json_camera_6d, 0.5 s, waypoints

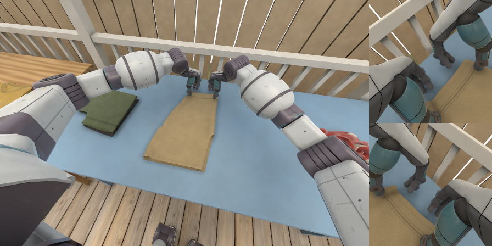R 172 -186 833, -7 63 77, -13 -77 62, 55, tips 21 20 153, 30 96 155, 6 96 155. L 52 -204 847, 3 65 76, -53 66 -53, 55, tips 22 -20 153, 30 -95 154, 6 -96 154. Base. Head 22 55. Camera 1420, 0 -57 -82
{"right": {"position": [0.172, -0.186, 0.833], "rotation": [-0.989, 0.062, -0.138, -0.135, -0.775, 0.618], "gripper": 0.055, "thumb": [0.021, 0.020, 0.153], "index": [0.030, 0.096, 0.155], "middle": [0.006, 0.096, 0.155]}, "left": {"position": [0.052, -0.204, 0.847], "rotation": [0.845, 0.392, -0.364, -0.534, 0.655, -0.534], "gripper": 0.055, "thumb": [0.022, -0.020, 0.153], "index": [0.030, -0.095, 0.154], "middle": [0.006, -0.096, 0.154]}, "base": [0.000, 0.000, 0.000], "head": [0.383, 0.959]}

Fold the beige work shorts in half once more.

{"right": {"position": [0.172, -0.173, 0.851], "rotation": [-0.988, 0.063, -0.141, -0.135, -0.795, 0.591], "gripper": 0.055, "thumb": [0.021, 0.021, 0.153], "index": [0.030, 0.095, 0.155], "middle": [0.006, 0.095, 0.155]}, "left": {"position": [0.052, -0.190, 0.864], "rotation": [0.844, 0.393, -0.364, -0.535, 0.671, -0.514], "gripper": 0.055, "thumb": [0.021, -0.021, 0.153], "index": [0.030, -0.095, 0.154], "middle": [0.006, -0.095, 0.155]}, "base": [0.000, 0.000, 0.000], "head": [0.382, 0.959]}
